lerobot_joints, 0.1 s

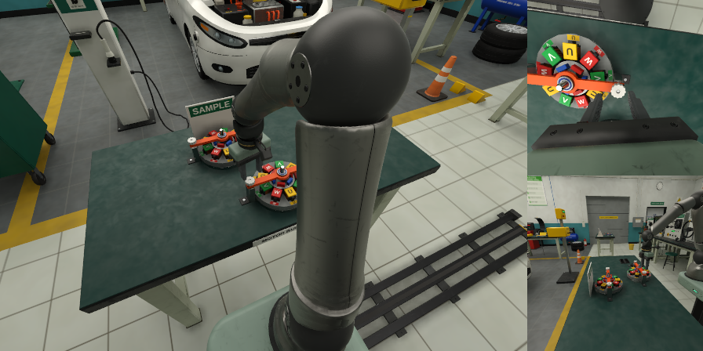R joints 18 13 14 119 -4 48 -13, 454 -39 141, 0 0 -100, -20 98 0, 46. Torso joints 503. Camera 4 119 672, 60 -26 -75, -40 -91 0
{"j1.pos": 18.2, "j2.pos": 13.3, "j3.pos": 14.3, "j4.pos": 118.7, "j5.pos": -4.3, "j6.pos": 48.3, "j7.pos": -12.7, "grip.pos": 42, "t1.pos": 503.2}

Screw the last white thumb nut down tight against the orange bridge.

{"j1.pos": 21.3, "j2.pos": 10.7, "j3.pos": 13.2, "j4.pos": 115.4, "j5.pos": -2.9, "j6.pos": 54.3, "j7.pos": -18.0, "grip.pos": 56, "t1.pos": 503.2}
